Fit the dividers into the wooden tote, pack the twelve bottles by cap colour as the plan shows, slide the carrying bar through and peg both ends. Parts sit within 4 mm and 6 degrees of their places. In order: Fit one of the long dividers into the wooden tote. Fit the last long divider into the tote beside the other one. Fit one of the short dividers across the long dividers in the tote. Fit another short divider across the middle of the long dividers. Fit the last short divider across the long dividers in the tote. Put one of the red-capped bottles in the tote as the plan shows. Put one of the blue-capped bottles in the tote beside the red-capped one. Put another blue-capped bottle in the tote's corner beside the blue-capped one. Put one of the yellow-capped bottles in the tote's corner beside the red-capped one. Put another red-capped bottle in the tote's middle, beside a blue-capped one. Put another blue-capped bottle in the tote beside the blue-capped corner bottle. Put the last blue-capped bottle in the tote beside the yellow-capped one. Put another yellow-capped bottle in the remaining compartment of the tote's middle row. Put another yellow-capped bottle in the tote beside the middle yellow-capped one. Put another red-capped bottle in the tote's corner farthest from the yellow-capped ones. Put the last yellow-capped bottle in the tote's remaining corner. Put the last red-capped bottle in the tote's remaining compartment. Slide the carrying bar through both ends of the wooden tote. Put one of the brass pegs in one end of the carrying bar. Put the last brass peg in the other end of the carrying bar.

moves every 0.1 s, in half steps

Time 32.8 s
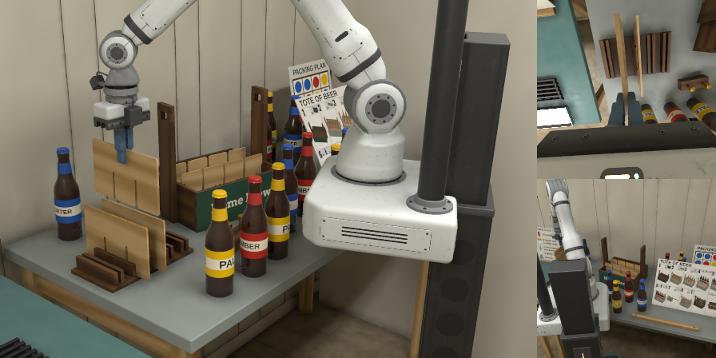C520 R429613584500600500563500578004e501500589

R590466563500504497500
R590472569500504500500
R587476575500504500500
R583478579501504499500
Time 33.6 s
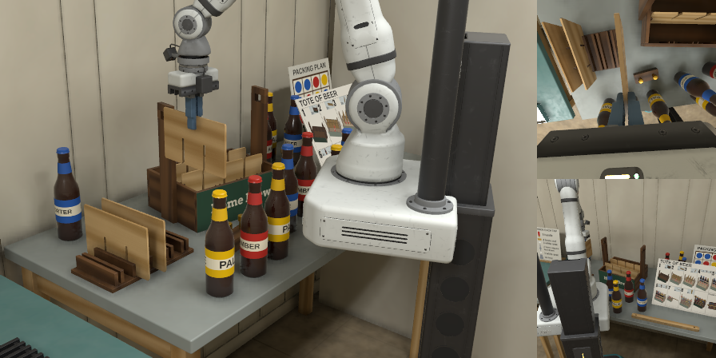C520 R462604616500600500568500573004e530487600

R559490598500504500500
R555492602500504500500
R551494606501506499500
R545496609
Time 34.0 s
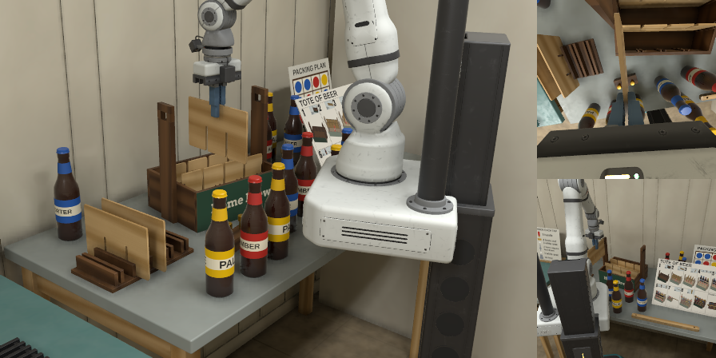C520 R473603636500600499570500571004e537485605

R538498610501504499500
R532500613501504499500
R526504615501506499500
R522506617
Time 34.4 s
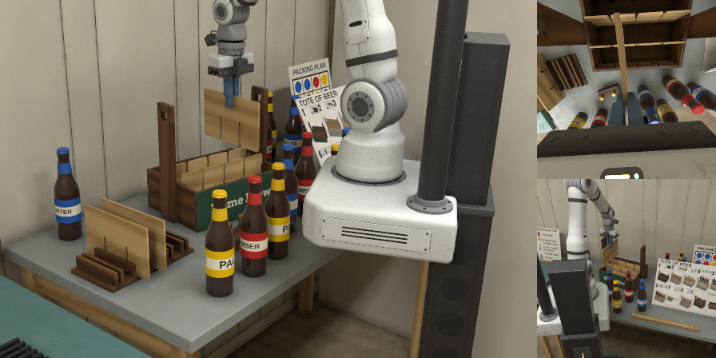C520 R480603659500600499572500569004e536486612

R516510616500504500500
R511514616501504501500
R502522616
R498530612501502499500
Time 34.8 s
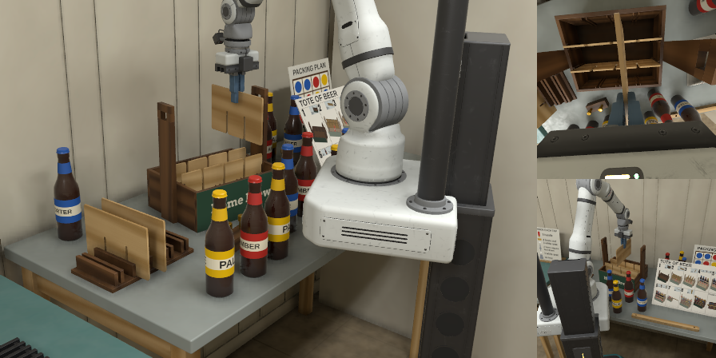C520 R482606679500600499574501568004e531491625

R494542593501502499500
R492550568
R493550537503502500500
R497542514
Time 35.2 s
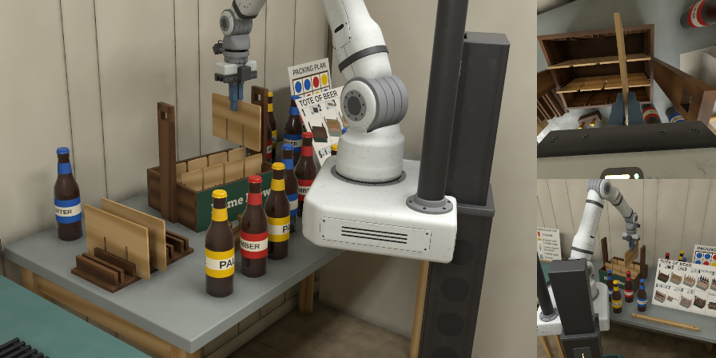C520 R481615693501600499575500567004e525498637

R500526503
hold
hold
hold
R500514500
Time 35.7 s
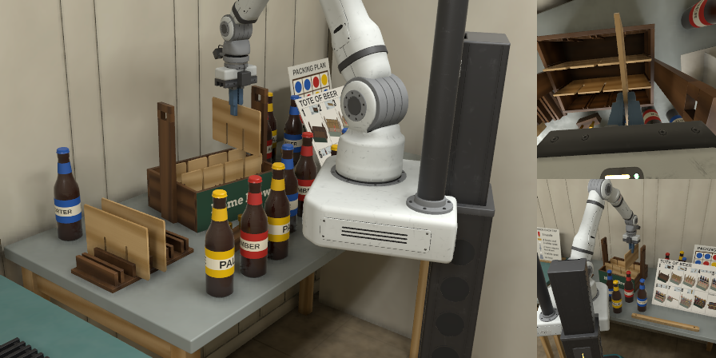C520 R481618694501600500575500566004e524499638

R501528499499500501500
R501532499
R500528500
R501528499
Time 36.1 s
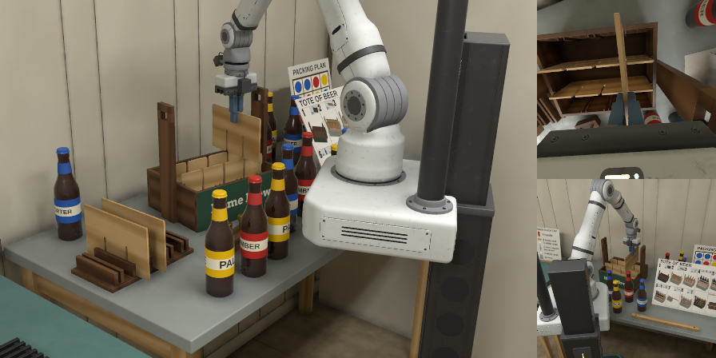C520 R481624694500600499575501566004e522501641

R501532499
R500538500
R500544500
R500552500
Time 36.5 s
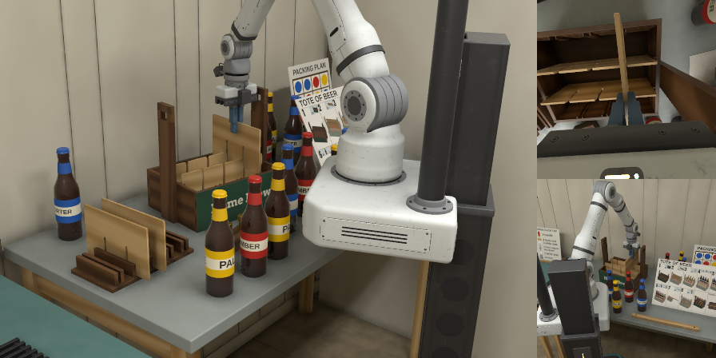C520 R481632694500600499575501566004e519504645

R500560500
R501568499
R501570499
R500564500
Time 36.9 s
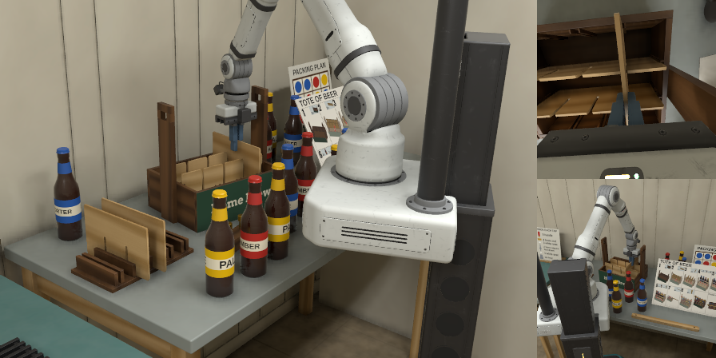C520 R481645693500600499575500566004e514511651

R500554500
R500540500
R500528500
R500516500
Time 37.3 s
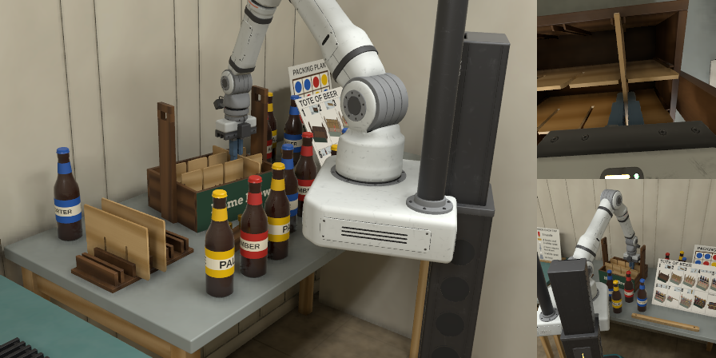C520 R481654694500600499575500566004e511517655

hold
hold
R500504500500500500520
hold
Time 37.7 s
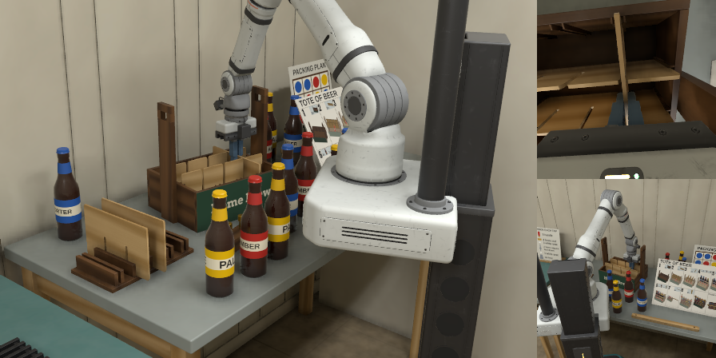C520 R481654693500600499575500566004e511517655

hold
hold
hold
hold
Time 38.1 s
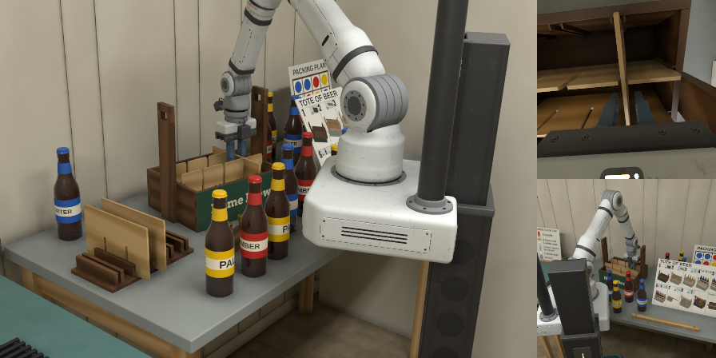C520 R481655693500600499575500566024e511518655

R500488500
R500468500
R500442497
R496422493
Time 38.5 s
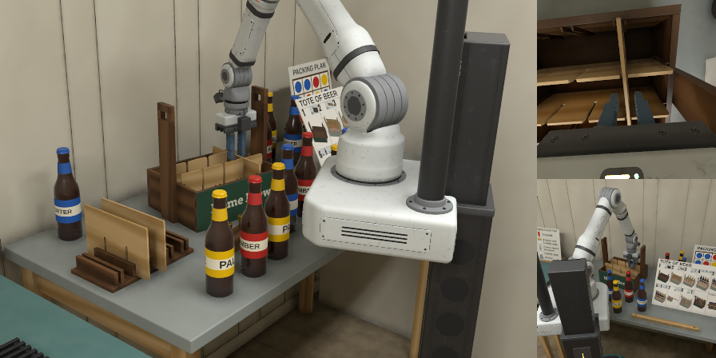C520 R481647693500600499575500566024e513514652

R488416476500498500500
R475418450500496500500
R464428424500496500500
R457438411500496500500
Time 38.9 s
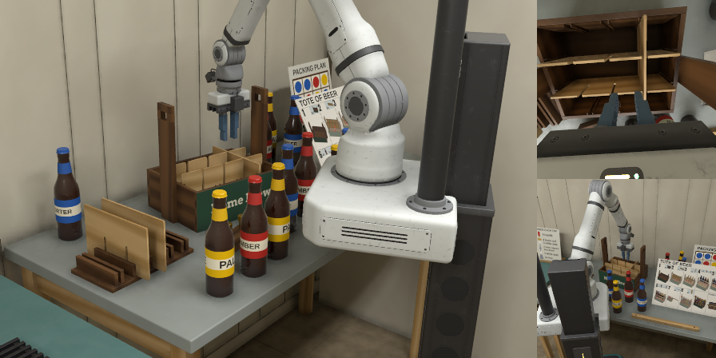C520 R475631682500600500573500568024e517503640

R455450405500496500500
R452458402500496500500
R452464400499496499503
R451466398497494500500
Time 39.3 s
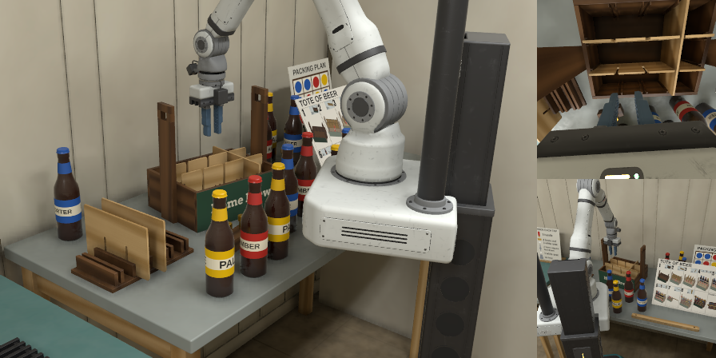C520 R466623662501600500571499570025e517497626

R451470398499494501500
R451472398499494501500
R449476397
R449478397499496499500
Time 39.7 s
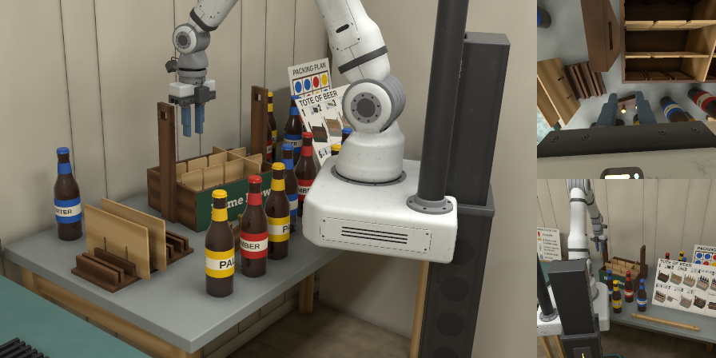C520 R455617641500600500569500573027e516494615

R449480397499494499500
R448480395499494501500
R448484395499494501500
R449486394
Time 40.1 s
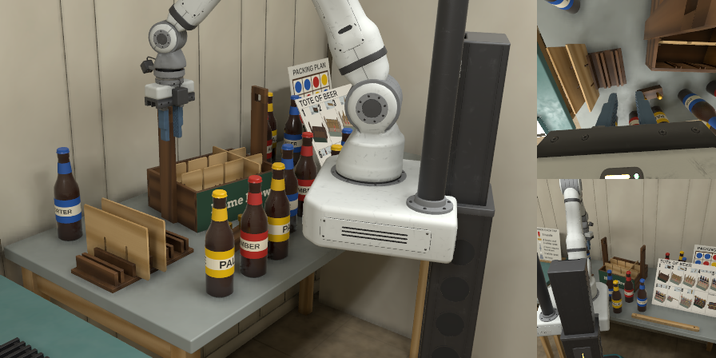C520 R446614622500600500566500575027e514493606

R448490395499496501500
R448492395499494501500
R449498394
R449504394499496499500
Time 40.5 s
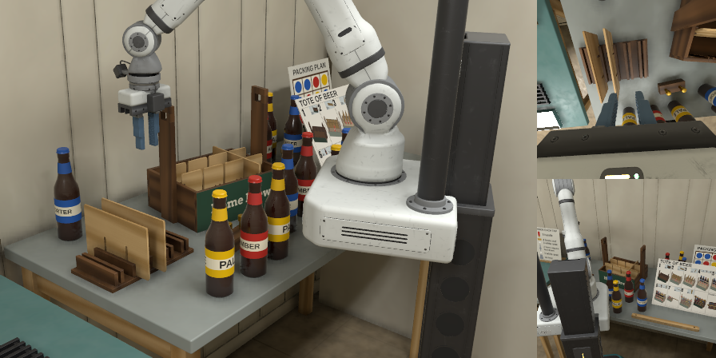C520 R434612598500600500563500577027e508496597

R451514401500496500500
R457524411499496501500
R468534431
R480538458
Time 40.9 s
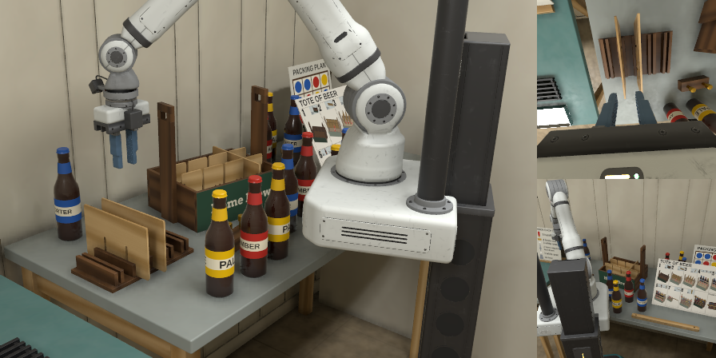C520 R426617581500600500562500579027e500501589

R489532483
hold
R501504499500498500500
R503498500
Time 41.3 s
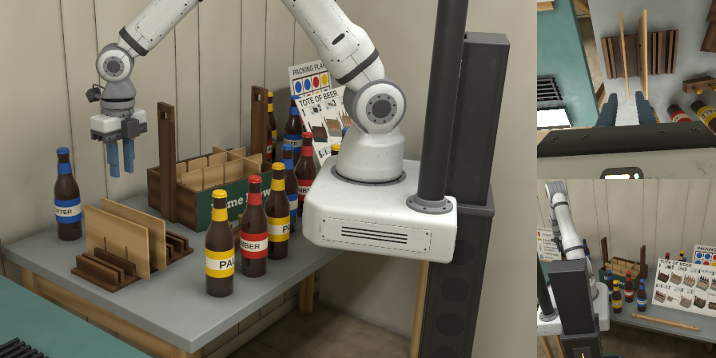C520 R426621580500600500561500579027e497503588

hold
R494508505
R486524511
R475548518
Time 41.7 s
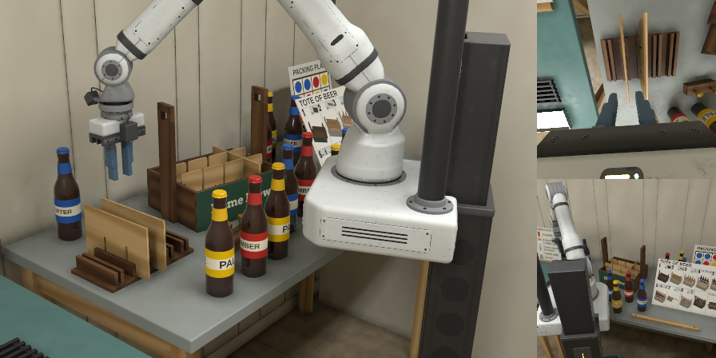C520 R424624581500600500561500579027e495505588

R471572522
R475586521
R487590512
R494582505
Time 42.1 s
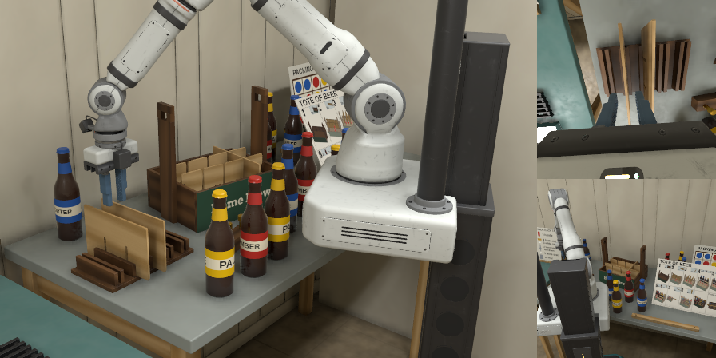C520 R420641585501600500561500579027e485514589

R499572501
R500560500
R501552499
R501536499
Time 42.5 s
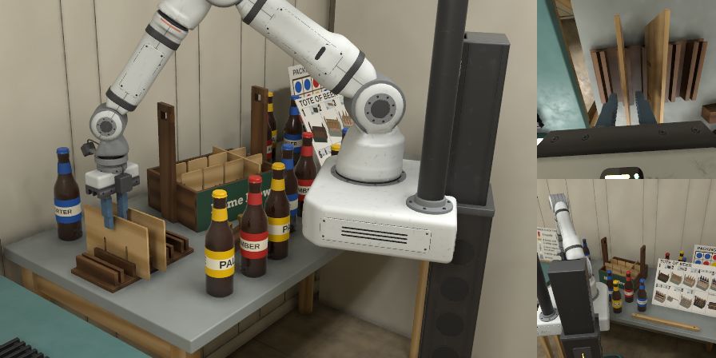C520 R419653585500600500561500579027e478522589

hold
hold
hold
R500500500500500500473
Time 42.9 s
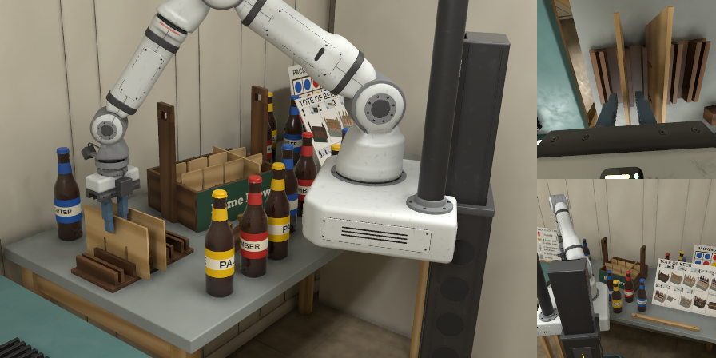C520 R419654585500600500561500579027e477523589

hold
hold
hold
hold
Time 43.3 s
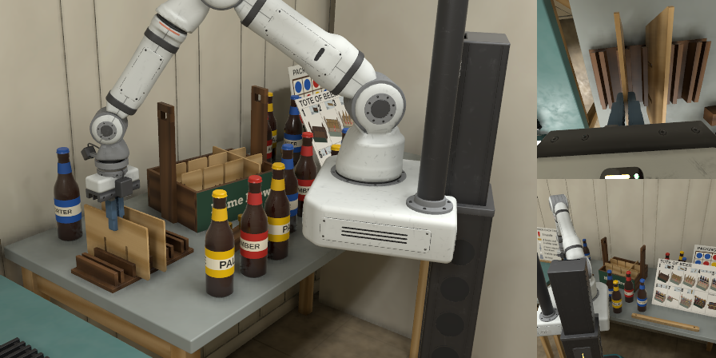C520 R419654585500600500561500579005e477523589

hold
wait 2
R500478500
R500456500
R501436501
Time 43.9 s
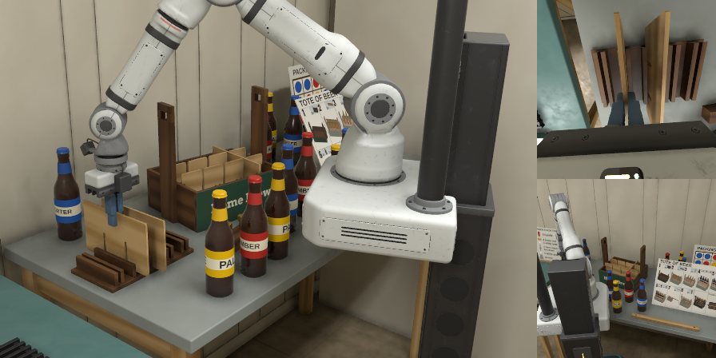C520 R419652585500600500561500579004e479521589

R501426501
R500410500
R503400500
R514402503
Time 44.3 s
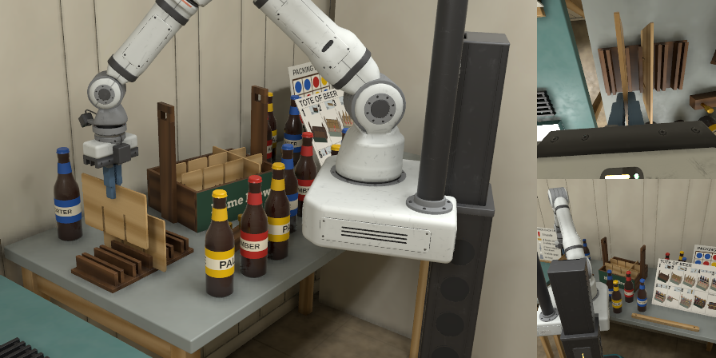C520 R420633585500600500561500579004e488511590

R529412511500502500500
R555424523
R577432535500504500500
R588444546
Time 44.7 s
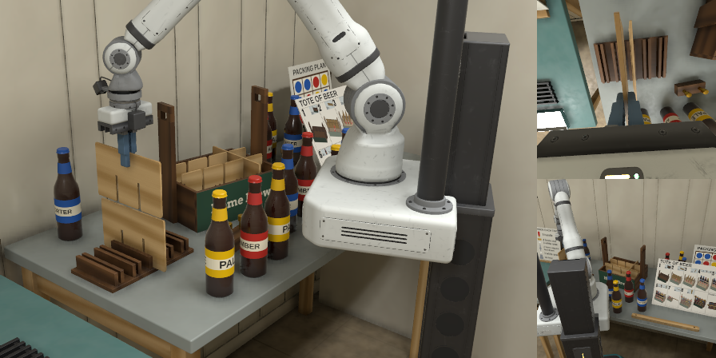C520 R427618588500600500562500579004e502500592

R589454554500504497500
R586464562500506497500
R586470568501506499500
R581474575500506500500
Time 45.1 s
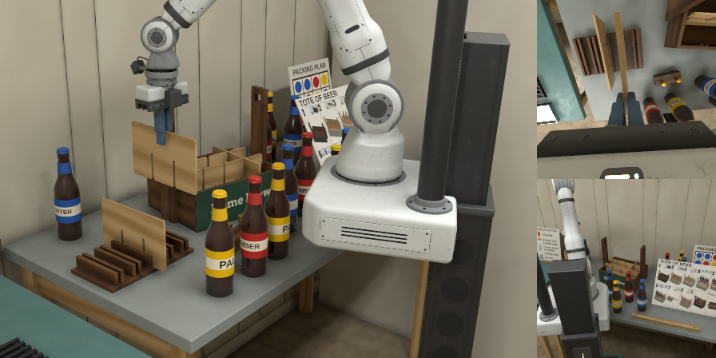C520 R445609599500600500565500576004e519491597

R577476581500506500500
R568480590501506499500
R562484595501504499500
R554488598501504499500
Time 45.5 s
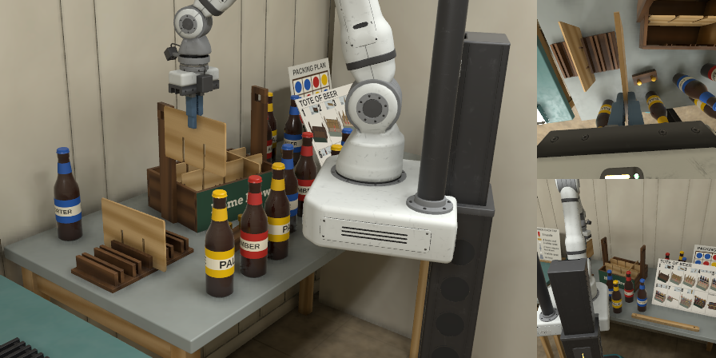C520 R462604618500600499568501574004e531486602

R545490603501506499500
R538494607501506499500
R531496611500506500500
R522500614500506500500
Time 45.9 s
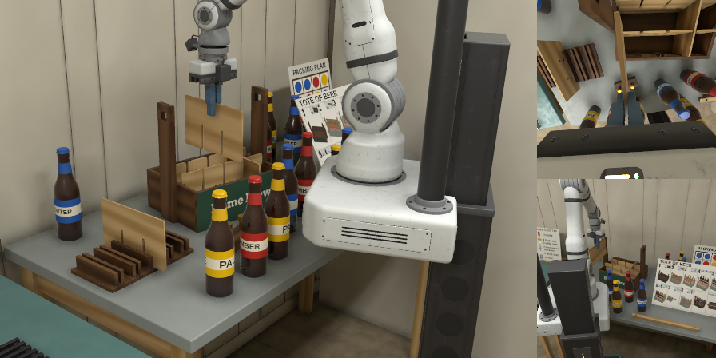C520 R470603637500600499570501571004e535486607

R512502615
R502508616501504499500
R494514616503504500500
R487524614503504500500
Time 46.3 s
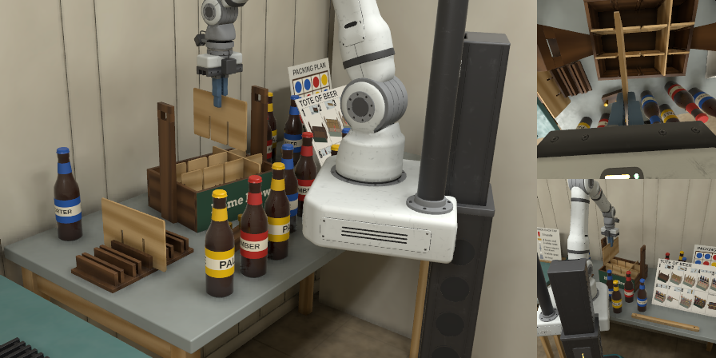C520 R472604662500600499573501569004e530489617

R483532607503504500500
R480542587501504499500
R483550563
R488552534
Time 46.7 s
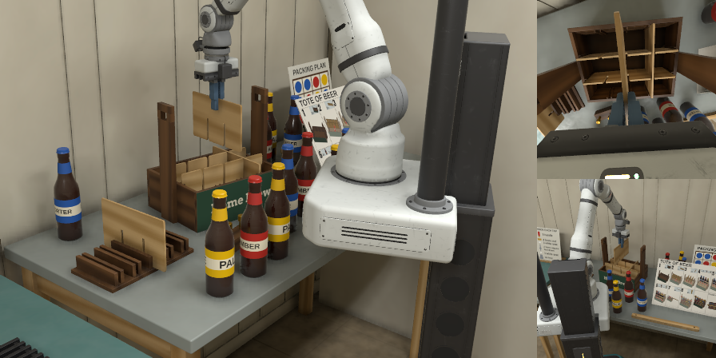C520 R469611679500600499574500567004e521496630

R495546513
R499526501
R500508500
hold
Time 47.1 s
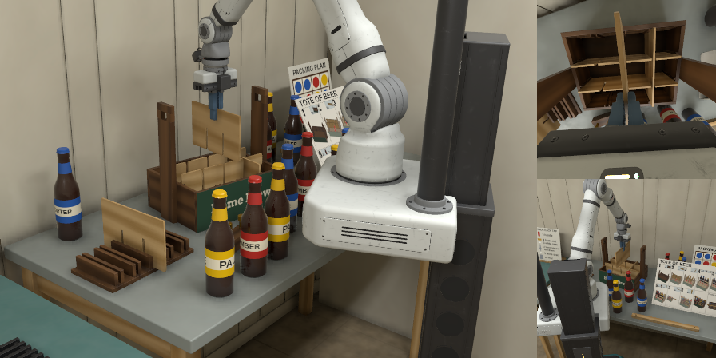C520 R468618682500600500574500567004e518499633

hold
R501486499494502497500
R504472493490502493500
R509470489489500491500
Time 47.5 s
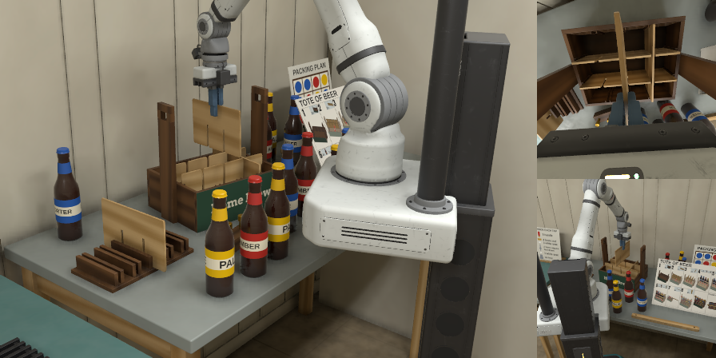C520 R468615681503600496575500566004e519499633

R513480485490500490500
R513498485490500490500
R512512486492500491500
R507526490495500494500
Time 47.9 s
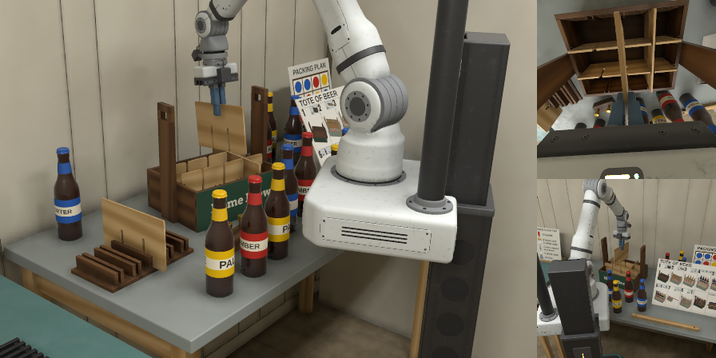C520 R471615678510599489575500566004e518499633

R504532496
R501522499
R500508500
hold
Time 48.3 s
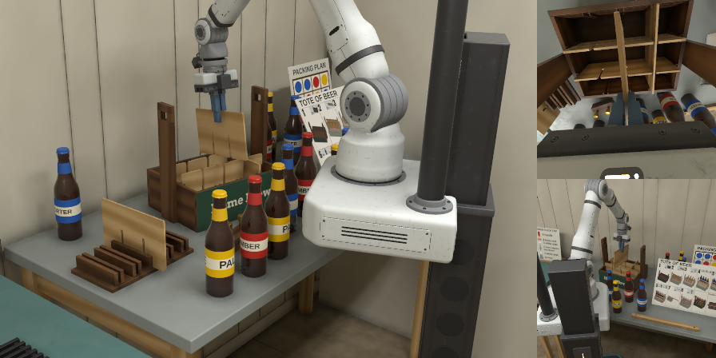C520 R471619678510599489575500566004e516501635

hold
R500514500
R501526501
R501532501
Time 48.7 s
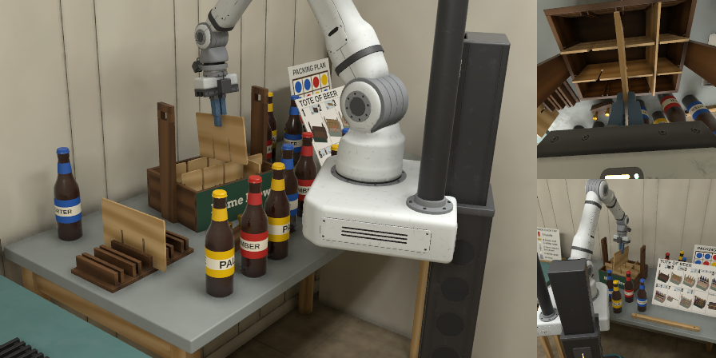C520 R471622678510599489575500566004e515502636

R500528500
R501528499
R500532500
R499538501
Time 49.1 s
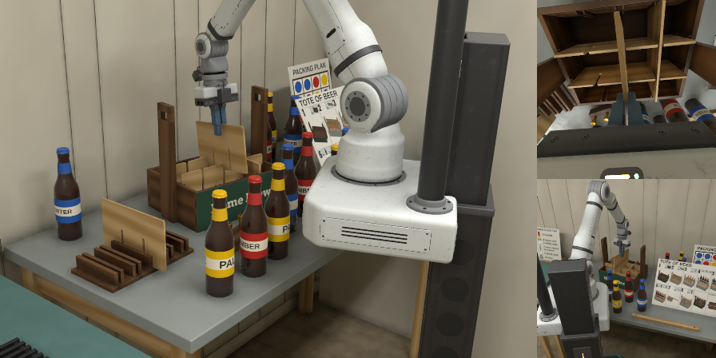C520 R471629678510599489575500566004e513504638

R500544500
R501552499
R501560499
R507578493
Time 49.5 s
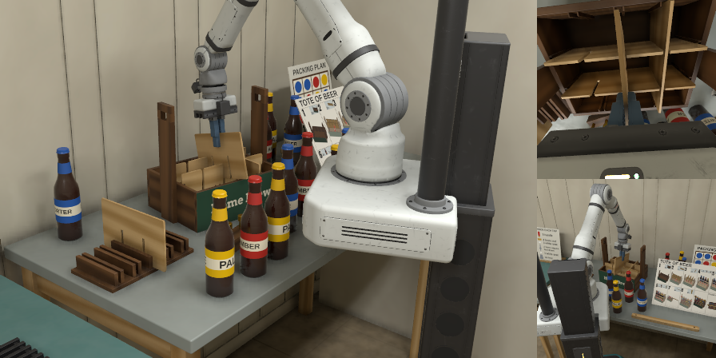C520 R471638678510599489575500566004e509509642

R507588493
R499500501500500500500
hold
hold
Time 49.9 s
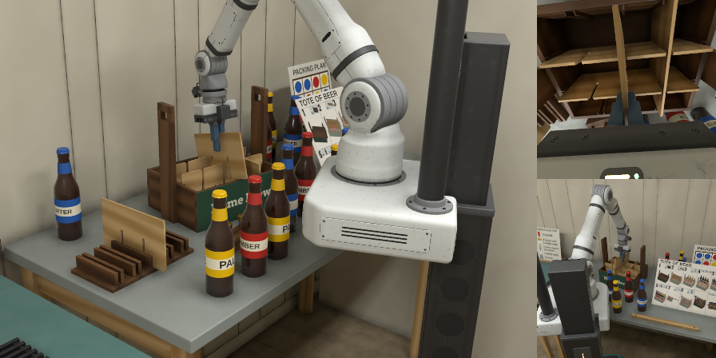C520 R470639679510599489575500566004e508510643

hold
hold
R500498500
R501484499
R500466500
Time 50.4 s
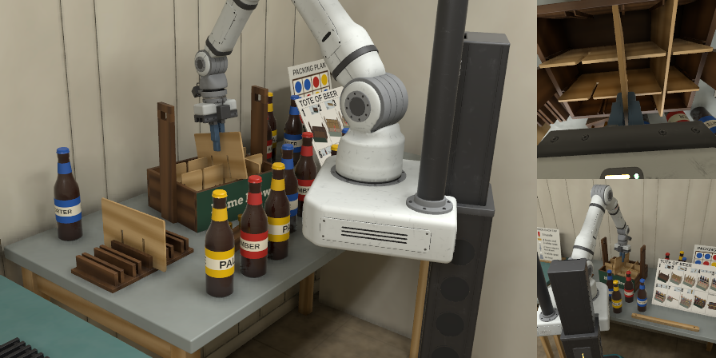C520 R470638679510599489575500566004e508510643

R500454500
R499456501503500503500
R496464504510500507500
R491470508515500513500
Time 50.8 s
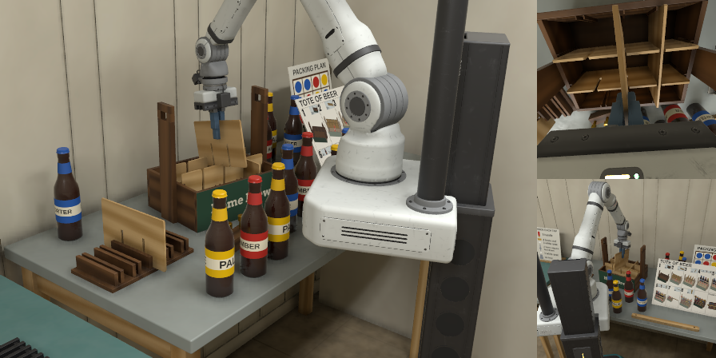C520 R470631679508599491575500566004e512505639

R490470510521500519500
R490470512522500520500
R493476510519500518500
R494482505514500512500
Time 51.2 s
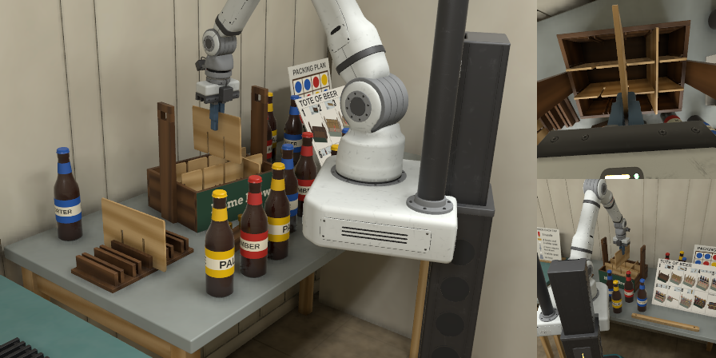C520 R468624681495600506575500566004e518499633

R497490503
R499496501
hold
hold
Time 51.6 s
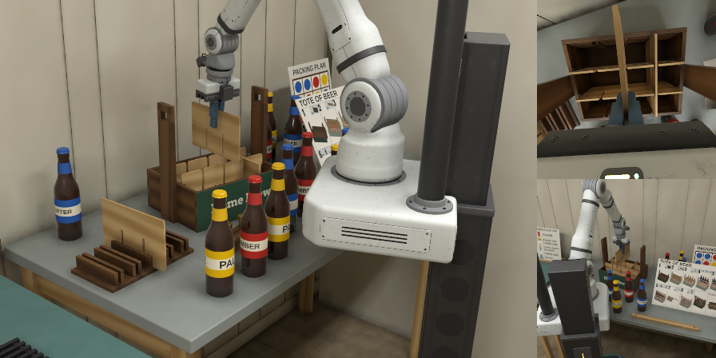C520 R468623681492599509575500566004e519498632

R501514501501500501500
R501526501
R501532501
R500530500
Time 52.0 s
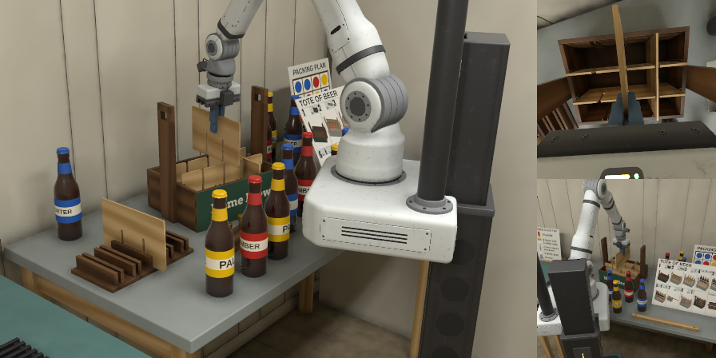C520 R468627682492599510575500566004e517500634

R501528499
R500528500
R500530500
R500532500
